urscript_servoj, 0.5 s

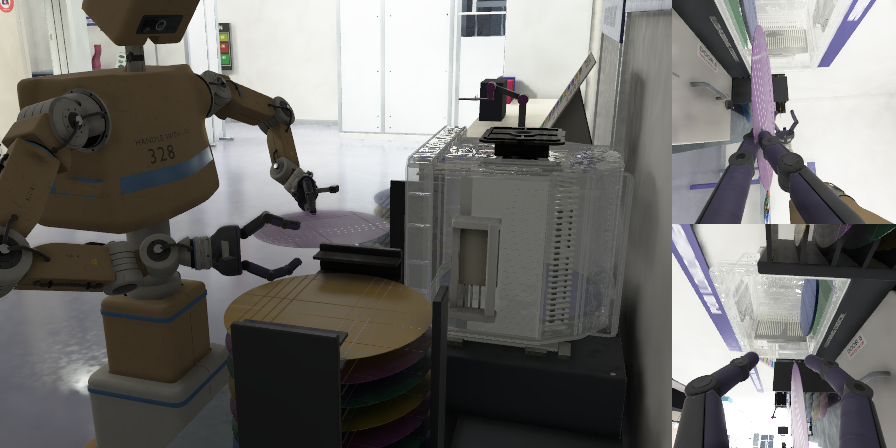R joints 15 57 -62 126 32 -12 -143, 434 -179 1066, 85 52 -1, -1 -1 -100, 53, tips 0 -37 146, 0 32 146. L joints 36 73 -94 117 32 29 -130, 334 187 1049, 48 -87 6, -3 5 100, 0, tips 0 -23 143, 0 -33 158. Torso joints 571. Base. Camera 885 -1255 1455, -31 91 -29, 95 32 -2
servoj([0.2576, 0.9981, -1.0876, 2.2072, 0.5510, -0.2152, -2.5007]) # right
rq_move(149) # right
set_thumb([0.000, -0.037, 0.146]) # right
set_index([0.000, 0.032, 0.146]) # right
servoj([0.6257, 1.2827, -1.6476, 2.0499, 0.5570, 0.5076, -2.2651]) # left
rq_move(255) # left
set_thumb([0.000, -0.023, 0.143]) # left
set_index([0.000, -0.033, 0.158]) # left
set_torso([0.571])
set_base([0.000, 0.000, 0.0000])

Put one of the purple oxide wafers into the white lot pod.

servoj([-0.0134, 1.3890, -1.0685, 2.2555, 0.8633, 0.0329, -2.3365]) # right
rq_move(147) # right
set_thumb([0.000, -0.036, 0.146]) # right
set_index([0.000, 0.035, 0.147]) # right
servoj([0.5871, 0.8621, -1.5683, 1.9726, 0.6549, 0.0230, -2.4170]) # left
set_thumb([0.000, -0.061, 0.102]) # left
set_index([0.000, 0.031, 0.135]) # left
